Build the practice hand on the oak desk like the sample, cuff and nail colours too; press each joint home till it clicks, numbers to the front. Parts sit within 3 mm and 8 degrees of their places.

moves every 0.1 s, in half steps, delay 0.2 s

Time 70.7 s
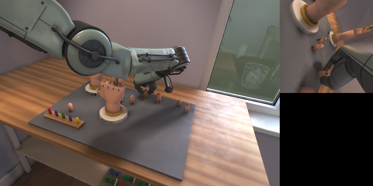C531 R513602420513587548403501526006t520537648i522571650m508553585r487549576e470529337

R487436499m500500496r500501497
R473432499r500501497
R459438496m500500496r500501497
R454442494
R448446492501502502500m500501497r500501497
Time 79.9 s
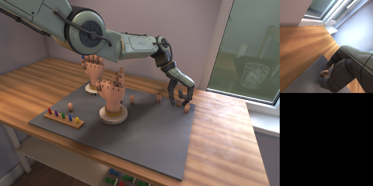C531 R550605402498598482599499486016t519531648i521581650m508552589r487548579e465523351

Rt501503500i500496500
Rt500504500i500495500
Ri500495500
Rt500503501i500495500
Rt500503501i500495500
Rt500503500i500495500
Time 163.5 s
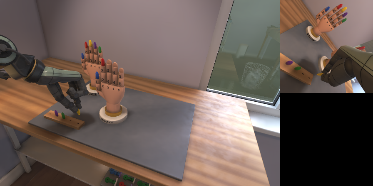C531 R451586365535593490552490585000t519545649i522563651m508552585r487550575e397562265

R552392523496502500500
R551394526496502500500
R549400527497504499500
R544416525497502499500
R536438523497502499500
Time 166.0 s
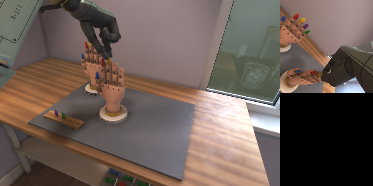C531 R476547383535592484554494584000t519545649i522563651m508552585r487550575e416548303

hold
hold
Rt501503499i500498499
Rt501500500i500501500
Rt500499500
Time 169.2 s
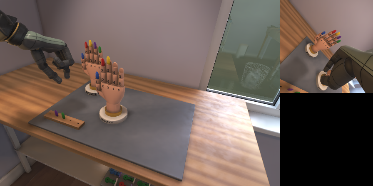C531 R434572380534594491550490586005t519539648i521573650m508552590r487549580e397559281

R487568475
R496546486
R500526496
hold
R500500500
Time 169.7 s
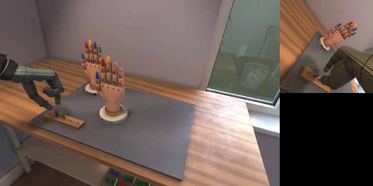C531 R426593373534594491550490586005t519539648i521573650m508552590r487549580e395561266

hold
hold
R500510500499500498500
R500522500
R500524500497502499500
R500518500
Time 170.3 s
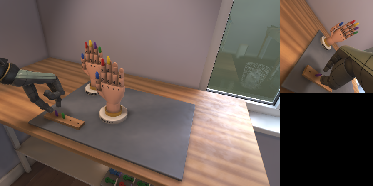C531 R426596373534594491550490586005t519539648i521573650m508552590r487549580e395562266

R500510500500500500500
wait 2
Rt501501500i500499500
Rt501504500i501496500
hold
Rt500504500i500496500
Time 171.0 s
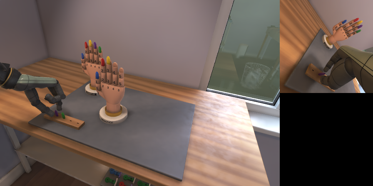C531 R426599373534593490550491586005t519539648i521573650m508552590r487549580e395562266

Rt500504500i500496500
Rt500504500i500496500
Rt500504500i501496500
Rt500504500i501495500
Rt500501499i500498499
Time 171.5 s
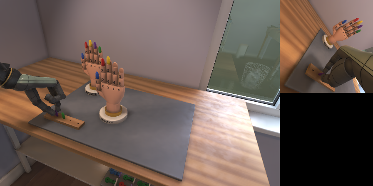C531 R426599373534593490550491586000t520545649i522567650m508552590r487549580e395562266

Rt500502499i500498499m500500498r500500498
R500500500m500500497r500500497
Rt500504499i500497499m500500496r500500497
Rr500500497
R500496500
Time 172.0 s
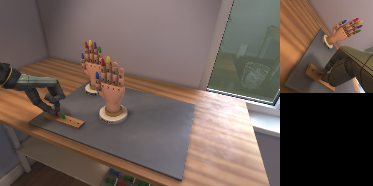C531 R426599373534593490550491586000t520546648i522566650m508552588r487549578e395562266

R500494500
R500492500
R500492500
R500492500
R500494500
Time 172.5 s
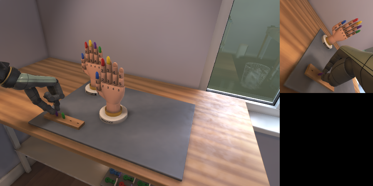C531 R426598373534593490550491586000t519547648i522565650m508552585r487549575e395562266

R500496500
hold
hold
R500488500
R502474499
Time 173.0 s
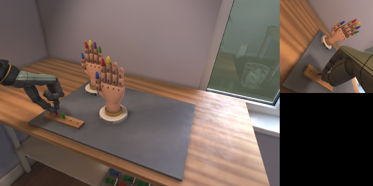C531 R426597373534593490550491586000t519547648i522565650m508552585r487549575e395562266

R513454501
R530438500
R554422498
R574414498
R585412500
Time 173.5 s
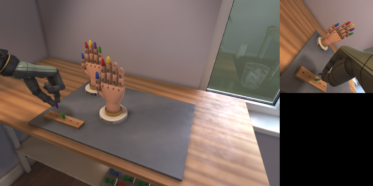C531 R430587373534593490550490586000t519547648i522565650m508552585r487549575e395561268

R589416498
R591418497501500497500
R593418498
R594420500501500497500
R589426503
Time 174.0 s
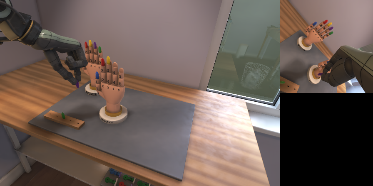C531 R453563372534593491550490586000t519547648i522565650m508552585r487549575e402559280

R577440506500500496500
R563456509t501503499m500500499
R542480516
R526498524
R515508524
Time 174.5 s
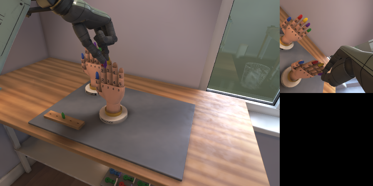C531 R476545373536593491550489586000t520547648i522565650m508552585r487549575e415552294

R510510522
R505510517
R503506512
R501504506
hold
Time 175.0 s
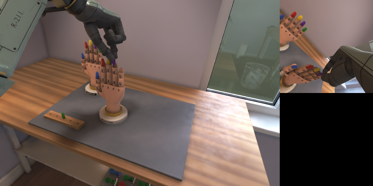C531 R480546379536593491550489586000t520547648i522565650m508552585r487549575e417550298

R500500500500498500500
hold
hold
R502500499
hold
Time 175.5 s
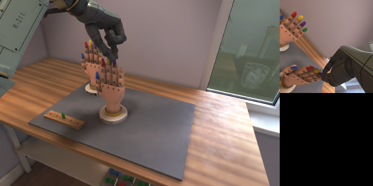C531 R481547380537593491549489586000t520547648i522565650m508552585r487549575e417550298

R502506499
R502510499
hold
hold
hold
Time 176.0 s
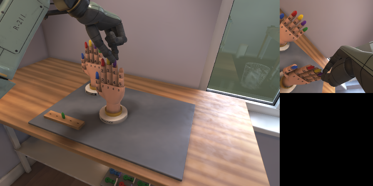C531 R481548380537593491549489586000t520547648i522565650m508552584r487549575e417550297

R500502500
R500504500
R500504500
hold
hold
hold
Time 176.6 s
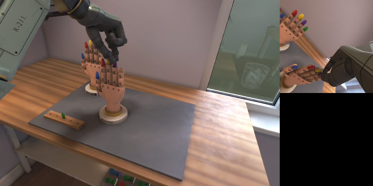C531 R481549380537593492549489586000t520547648i522565650m508552584r487549575e417551297

Rt500501500i500498500
Rt499500500i500499500
Rt500499500i500501500
hold
Rt501499500i500502500
Ri500502500
Rt500495500i499505500
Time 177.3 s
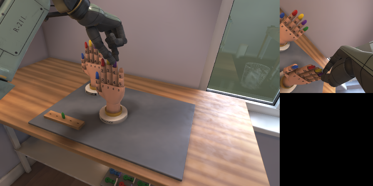C531 R481549380537593491549489586000t519545648i522566650m508552584r487549575e417551297

Ri499505500m500500503r500500502
Rm500500504r500500503
Rt500498500m500500503r500500504
Ri500501500m499500502
hold
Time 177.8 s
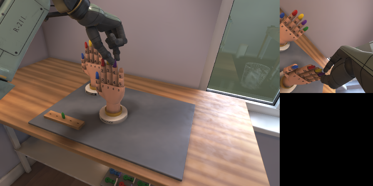C531 R481549380537593491549489586002t520541648i521572650m508552587r487549577e417551297

Rm500500501
Rm500500501
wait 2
R500492500
R500480500
R497468497
R491460495
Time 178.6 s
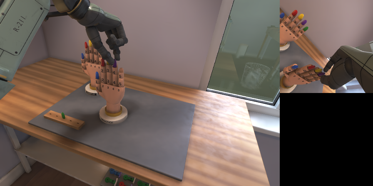C531 R481548380537593491549489586003t520540648i521573650m508552590r487549579e417551297

R478468486
R461488471501500502500
R441516460
R423542453499502503500
R413566455
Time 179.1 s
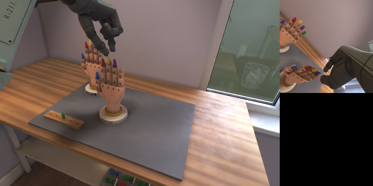C531 R476541376536593492549488586003t520540648i521573650m508552590r487549579e417550298

R411582463497500503500
R415592472
R420600483499500503500
R424606496
R430608509
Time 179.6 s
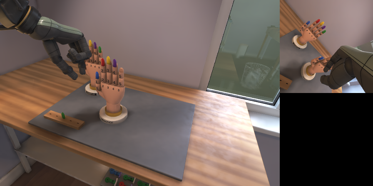C531 R453559365535593491549490586003t520540648i521573650m508552590r487549579e401560277

R443602519
R458590525
R473570523
R489546514
R498524505
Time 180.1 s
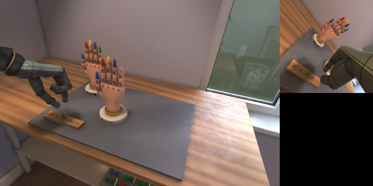C531 R435588368534593491550490586003t520540648i521573650m508552590r487549579e396562264

hold
R500500500
hold
hold
R500510500
R500522500
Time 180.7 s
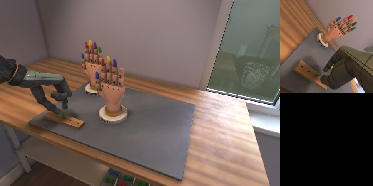C531 R434594370534594491550490586003t520540648i521573650m508552590r487549579e395562263

R500524500
R500516500
R499510498
hold
hold
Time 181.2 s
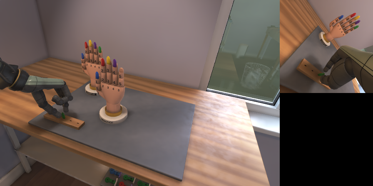C531 R434599370534594491550490586003t520540648i521573650m508552590r487549579e395562263

hold
Rt500503500i500496500
Rt500504500i501494500
hold
Rt500504500i501494500
Rt500503500i501494500
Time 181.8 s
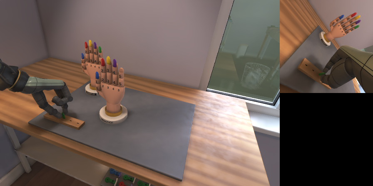C531 R434599370534594491550490586000t520543648i522569651m508552590r487549579e395562262

Rt499503500
Rt500499500i500498499
Rt500502499i500497499m500500498r500500499
R500498500m500500497r500500498
R500496500t500504499i500496499m500500497r500500497
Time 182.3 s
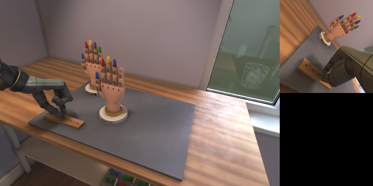C531 R434599370534594491550490586000t519544649i522564651m508552590r487549579e395562262

R501492502m500500497r500500497
R500490500t501504499
R500492500499500498500t501503499m500500498
R500494500
R500496500
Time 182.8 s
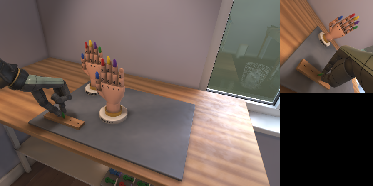C531 R434597370534594491550490586000t519545648i522563651m508552585r487549576e395562263

hold
R500498500
hold
hold
R500486500
R504468500
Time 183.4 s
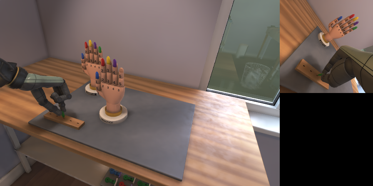C531 R434596370535593491549490586000t519545648i522563651m508552584r487549576e395562263

R520446500501502502500
R540428496501504502500
R565414493500506500500
R586404493500508500500
R597404492500508500500
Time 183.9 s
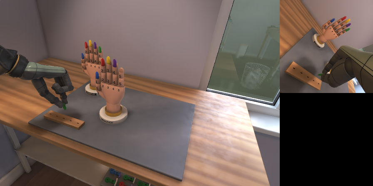C531 R438585370534594491551490586000t520545648i522563651m508552584r487549575e396561266

R601408495500506500500
R604410498500504500500
R603416501
R595430506
R581448515
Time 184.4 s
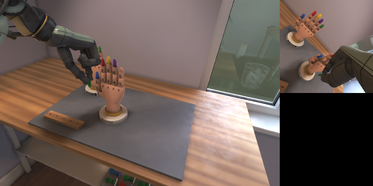C531 R465559368532594490556490583000t520545648i522563650m508552584r487549575e406558283

R558474527
R535498535
R521510532
R512514527
R506512519
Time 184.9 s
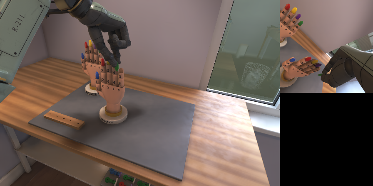C531 R485548373532594489556490582000t520545648i522563650m508552584r487549575e419551296

R503508512
R501504506
hold
hold
hold
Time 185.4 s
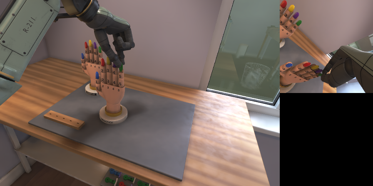C531 R487550378533594489556490582000t520545648i522563650m508552584r487549575e420550297

R500500500500506500500
R500500500500512500500
R501504502
R499508503500502500500
hold
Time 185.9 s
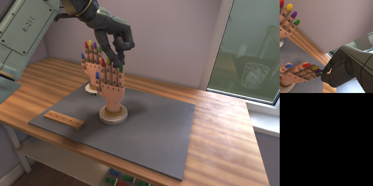C531 R487551378532594488558490581000t520545648i522563651m508552584r487549575e419550298

hold
hold
R500502500
R500504500
R499506498
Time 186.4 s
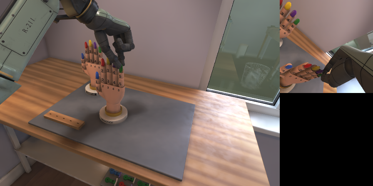C531 R487552378532594488560490579000t520545648i522563651m508552584r487549575e419550298

hold
R500500500
hold
hold
Rt500502500i500499500
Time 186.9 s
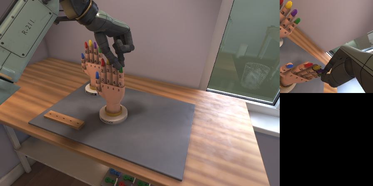C531 R486552378532594488560490579000t520545648i522563651m508552584r487549575e419550297

Rt501500500i500499500
Rt500499500i500501500
hold
Rt500499500i500502500
Rt500499499i499504500
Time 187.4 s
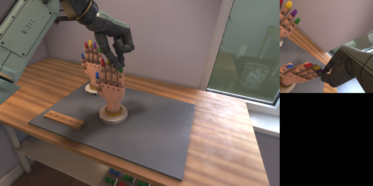C531 R486552378532594488560490579000t519544649i522563651m508552584r487549575e419550297

Rt500496499i498513501
Rt500491500i497522500m500500503r500500502
Rt501488500i498520498m500500504r500500503
Rt501488501i499512499m500500503r500500503
Rt500489500i499507500m500500502r500500502
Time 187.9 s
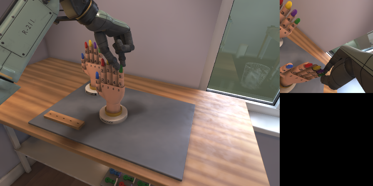C531 R487552378532594488560490579004t519538648i521571651m508552585r487549576e419550297

Rt500490500i499507500m500500502
Ri499506500r500500501
Rt500497500
hold
Rt500501500
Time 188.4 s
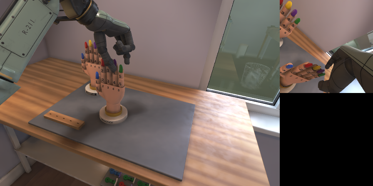C531 R487552378532594488560490579029t520522648i520588650m508552589r487549579e419550297

hold
hold
hold
R500498500
R500492500
